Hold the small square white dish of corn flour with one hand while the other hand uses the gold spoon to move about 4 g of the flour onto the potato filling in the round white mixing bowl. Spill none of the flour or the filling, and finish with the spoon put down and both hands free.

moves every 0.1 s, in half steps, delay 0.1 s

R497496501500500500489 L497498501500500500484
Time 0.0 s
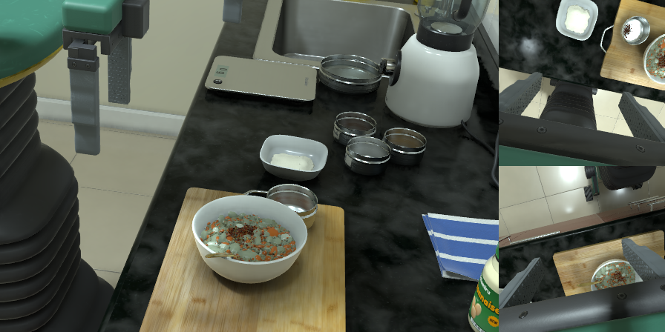C531 R471595428500600500511500599110e409486455 L505582500500600500489500401110e441493540

R502500501500506500500 L504506508498500499500
R507504498501516503479 L512520515494502500473
R515512495504532506500 L527542525489502500500
R525518490505548508469 L541564534484504503485
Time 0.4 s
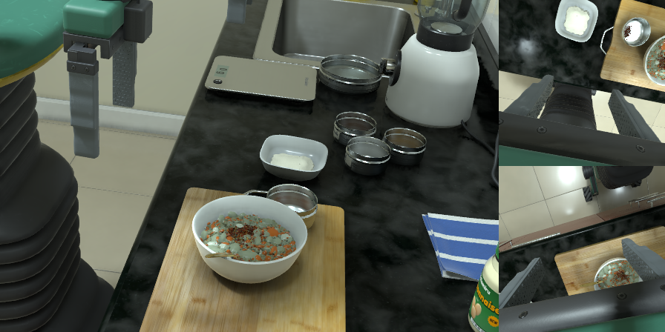C531 R472595427499600501519499598110e411486455 L507585502500600497488497401079e442493541

R531524486507562511500 L549580541482504504500
R536526483508570514465 L554584544480504501486
R539528482508574512500 L552582543480504501500
R539530482508578512485 L549580541480504501493
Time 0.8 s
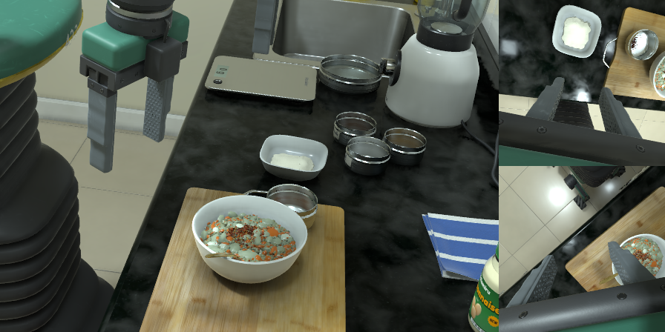C531 R479601424492599509561498580068e425490452 L517602510497599485486485402051e452498543

R539530482509576510500 L546578543480504501500
R538526484510570508494 L548578543480504501492
R538524484511568506500 L549578541480504501500
R538526484512568502494 L547576541480504501493
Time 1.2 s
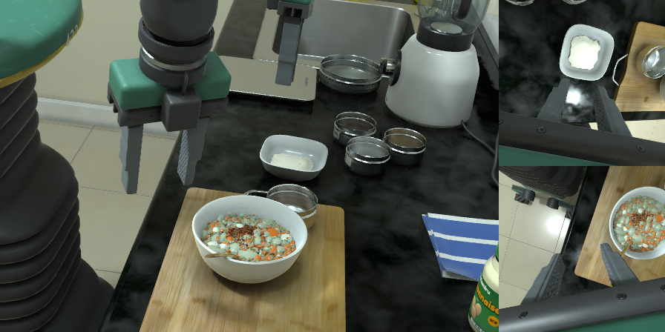C531 R487608420491597521593500537053e440497447 L528619518494596472483471406036e467508550

R540526485513570500500 L541564534483504500500
R540526483514570497494 L531548526487502500500
R538524484514566497500 L517528517492500499500
R534520483512560496495 L505510508
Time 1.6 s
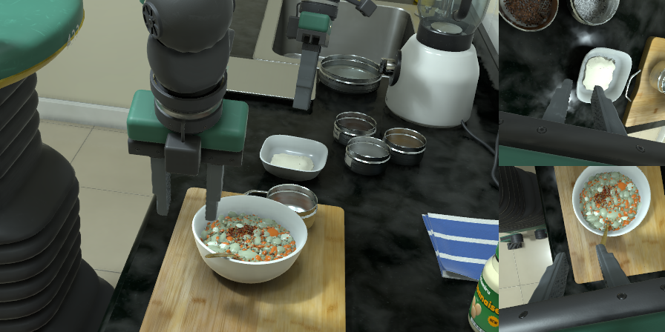C531 R496614416504595531599500488041e448503441 L536632524492592462482461410029e478521558

R526514486508546495500 L499500502
R518508492506532496500
R510504497503518497500
hold
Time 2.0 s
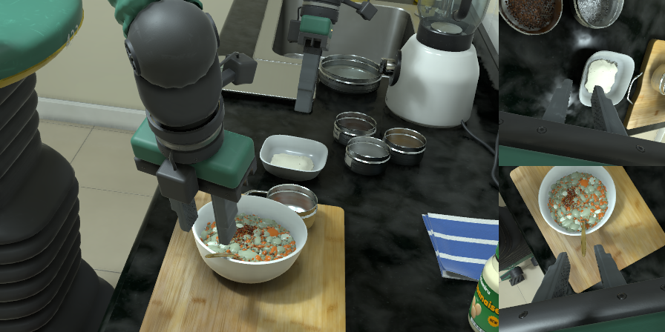C531 R502617414515593535591501458036e450506437 L536633525492592461482460410029e479523560

hold
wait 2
R497496501
R497494503 L497496501
L497494503
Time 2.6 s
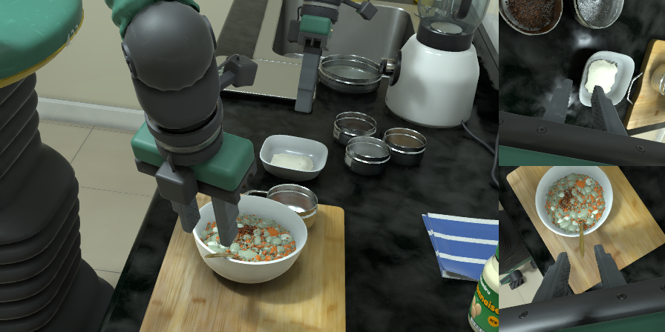C531 R502617414516592534590500457036e450506437 L536633525492592461482460410029e479523560

R497494503
hold
hold
hold
R500512504501506498500 L496510494
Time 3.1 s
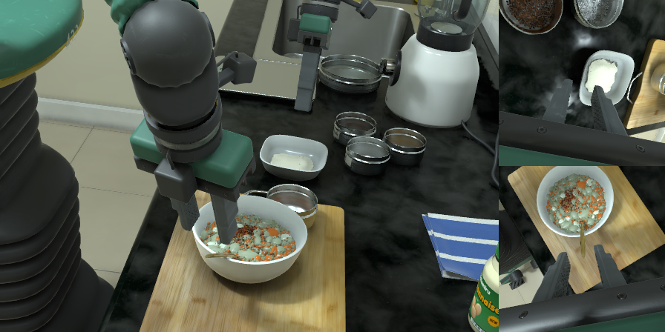C531 R502617414516592534590500457036e450506438 L536633525492592461482460410029e479523560

R505528510503512497500 L496524488
R506544517505516498500 L497540480499502502500
R508550518505516498500 L498546476
R508546518503512497500 L498544478
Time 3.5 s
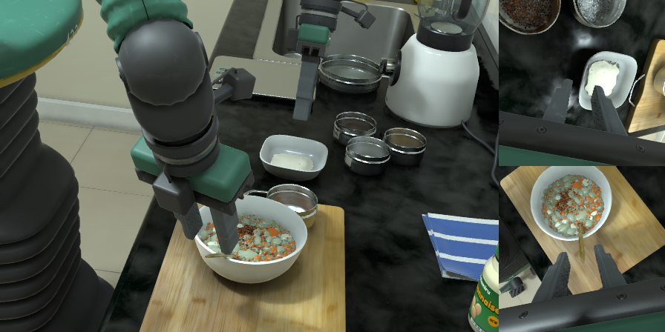C531 R503623416520591535587500451036e451507436 L536638523492592461482460410029e481526559

R505536515 L495534483
R504524512 L493524489
R501516509 L496516494
R500506506 L497508497
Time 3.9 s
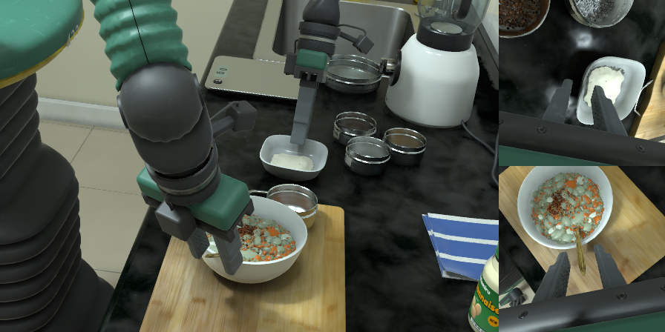C531 R505631419523591536584500446036e454511434 L536646519491592461481460410029e484531557

hold
hold
R499496502500500500464 L497496503501500498471
hold
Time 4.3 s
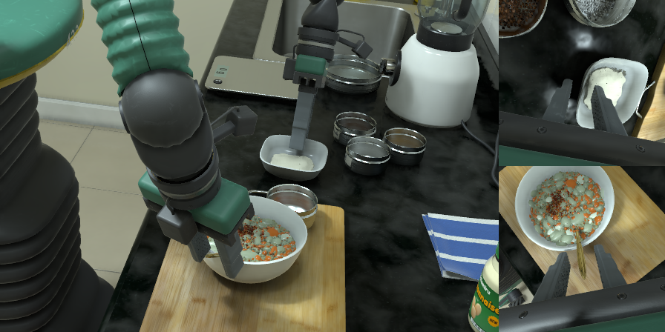C531 R505633419523591535584500446036e455512434 L536648518491592461481460410029e484532557

R497498501
hold
hold
hold
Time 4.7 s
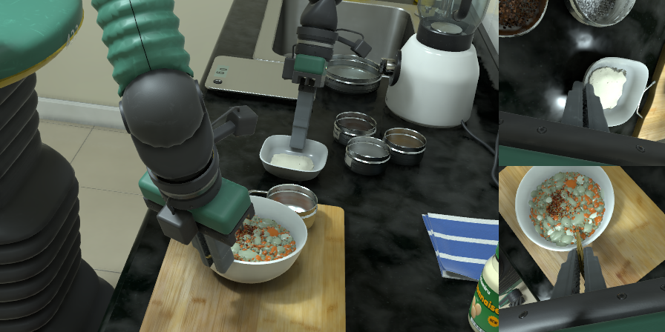C531 R505633419523591536584500446008e455512434 L535648518492592461481460410003e484532557

hold
hold
hold
hold
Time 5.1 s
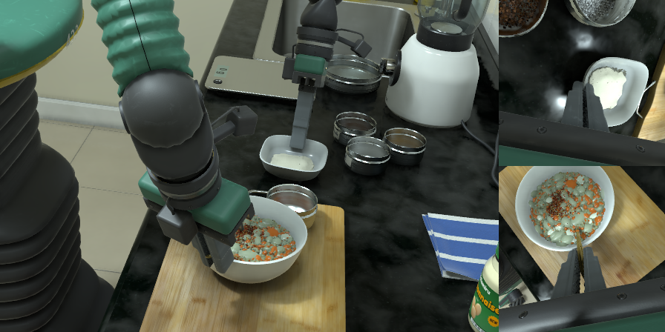C531 R505633419523591536584500446008e455512434 L535648518492592461481460410003e484532557

hold
hold
Le504508512
Le505512532
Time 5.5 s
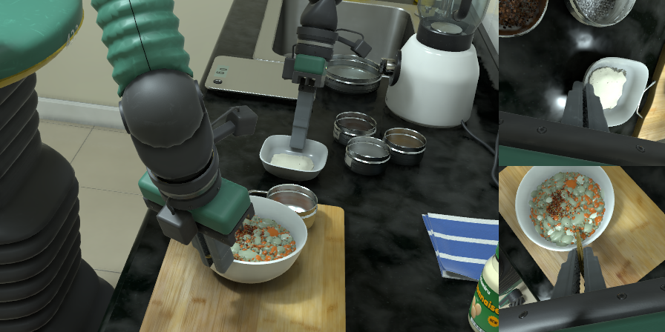C531 R505633419523591536584500446008e455512434 L535648518492592461481460410003e484532557

Le506518547
Le505520551
Le505524551
Le503528550
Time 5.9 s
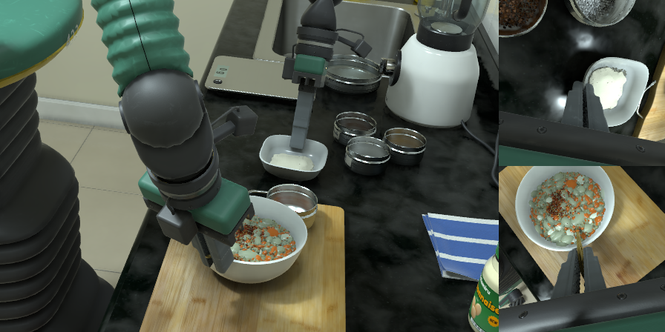C531 R505633419523591536584500446008e455512434 L535648518492592462481461410003e485534565

L498496499e502528546
R496494499497500501500 L498486499e500514528
R495490496495500502500 L498476499e496496511
R493482491492500504500 L497462497
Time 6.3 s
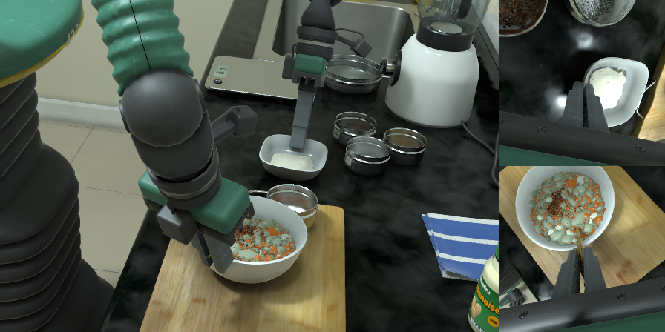C531 R505632419522591535584500446008e455511434 L535647518492592462481461410003e485537573

R490476488492500505500 L494450493
R489472490488500508500 L491442490501500498500
R491470490486500510500 L488442485502498494500
R493470495484500509500 L483436470505498491500
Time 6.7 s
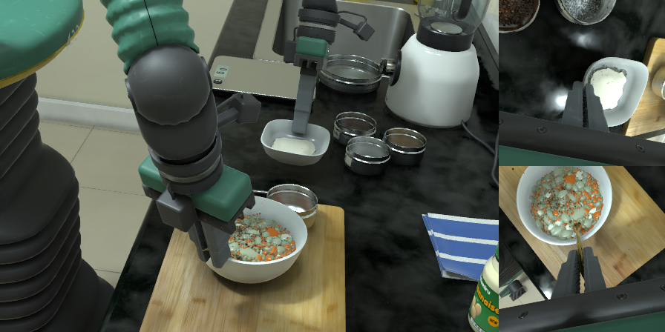C531 R504629417519594529584500446008e454509438 L535638517493592462481461410003e482531573

R497470501483500511500 L475430457508498490500
R500468506482502513500 L470430442510496485500
R503464510479504516500 L467434434513496483500
R505460515477504517500 L465446434513496483500
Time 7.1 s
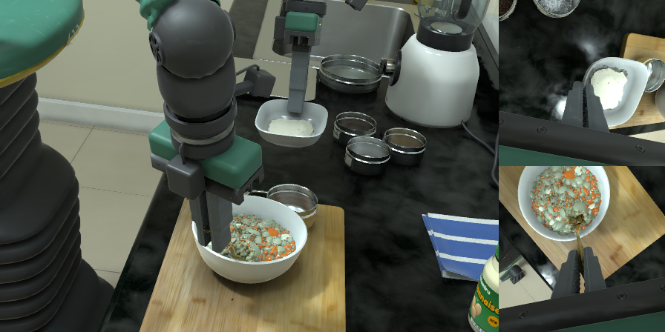C531 R504623417511598518584500446008e453505447 L531625509501594467480468407003e475517566

R506460517475504516500 L464460436513496483500
R506460519477506515500 L467478439511496483500
R504460518481508512500 L467490439511496483500
R497464514489510507500 L467498439513496483500
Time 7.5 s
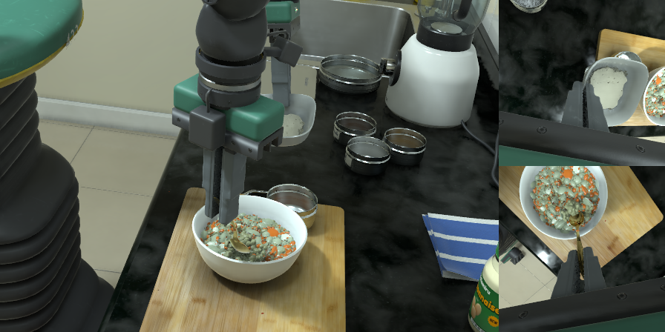C531 R505615420501600501582500443008e452504459 L524617495514596476480479404003e465506552

R490466511498510499500 L466498436513496483500
R481466516510512489500 L468498441510498485500
R474464524520516482500 L471498451509498486500
R469468531524518477500 L478496466506498489500
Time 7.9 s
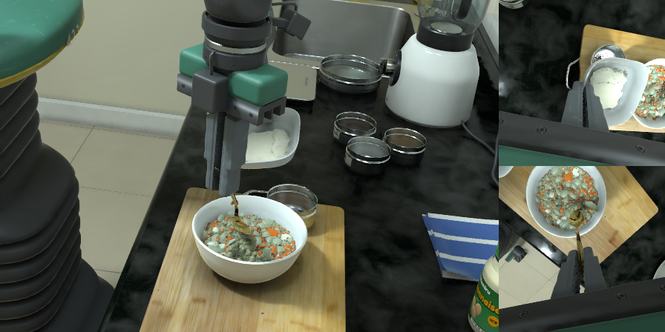C531 R504608423501600499577499436008e447500462 L518618482526595485481490402003e457503536

R468472535526518476500 L487494478505498493500
R470480540528516476500 L493496491
R474484542529514474500 L496498499501500498500
R478494543527512474500
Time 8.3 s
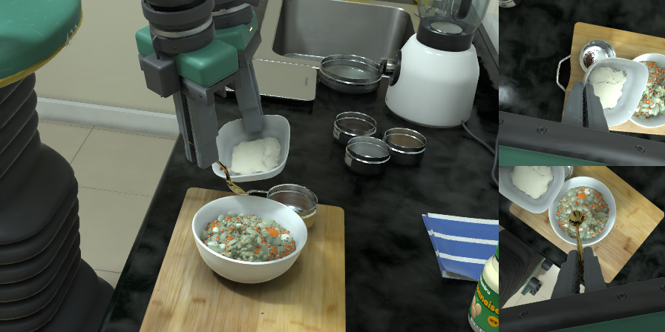C531 R498603429519597516568498427008e432492457 L515618476531595490482495402003e453503529

R477502545524508475500
R480514544521504478500
R485522541518500479500
R490528539516500480500
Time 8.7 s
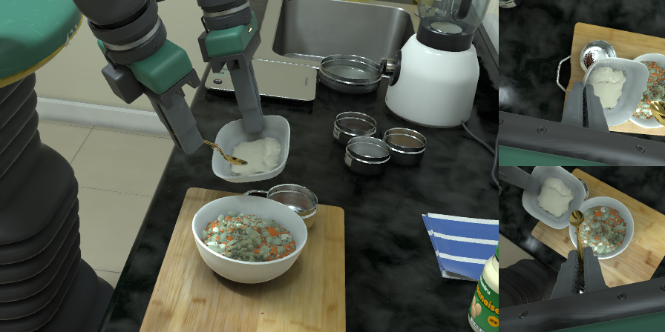C531 R493604438537588530563500422008e425489454 L515618476531594490482495402003e453503529

R491530537515500482500
R491526529512500485500
R492520523508500490500
R495510513504500495500
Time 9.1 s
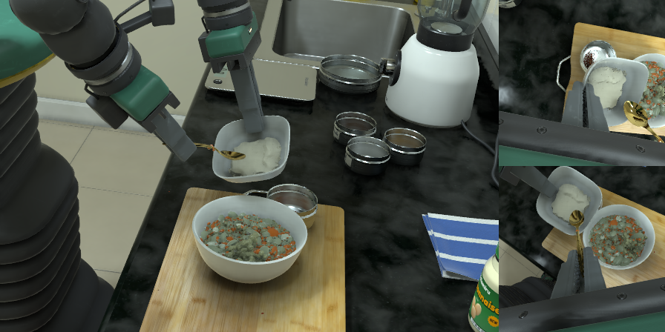C531 R492611445548579539563500422008e430491451 L515618476531594489482495402003e453503529

R497502508
hold
hold
hold
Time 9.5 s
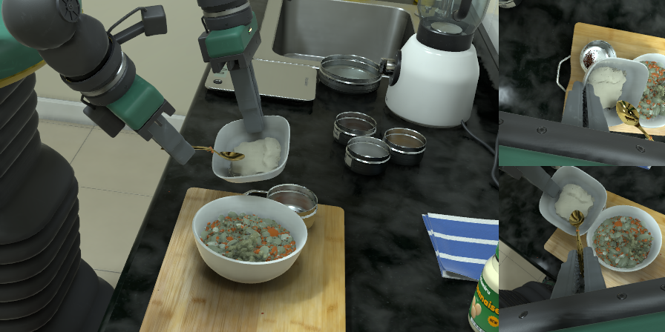C531 R491613447550577540563500422008e432492450 L515618476531594490482495402003e453503529

R499502504501500498500
R500510506503500499500 L499496504
R502520507504500500500
R504526508504502500500e544522495
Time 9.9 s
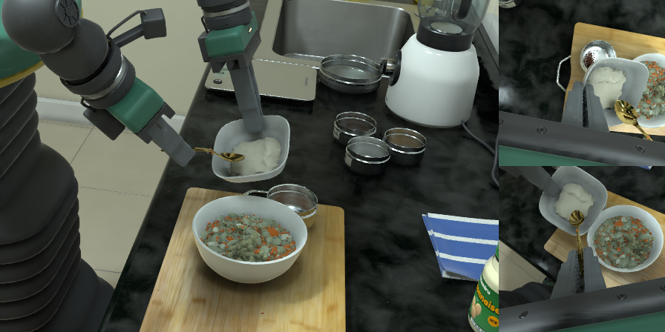C531 R492614447550576541563501422008e434493449 L515618476531594490482495402003e453503529

R504524508505502498500 L499496504501498498500
R504520508505500498500
R502514507507500492500
R501510509510500489500
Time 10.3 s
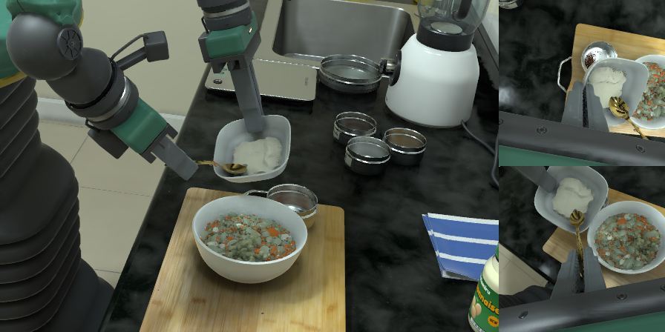C531 R493619448551574544563503422008e442498448 L515618477532594490482496402003e453503528

R502510507513500483500 L497496501
R506510507513500481500
R506508507513500483500
R505506508511500487500
